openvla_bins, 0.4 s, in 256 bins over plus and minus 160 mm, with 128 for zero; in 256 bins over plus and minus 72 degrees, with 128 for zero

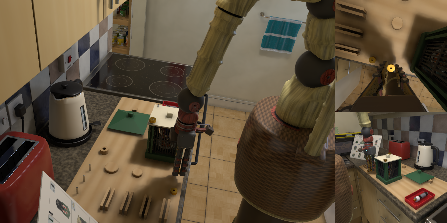R 38 197 1118, -12 84 53, -13 -55 83, 22. Camera 1738, 11 -84 -54

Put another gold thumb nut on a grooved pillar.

133 81 99 137 67 89 23
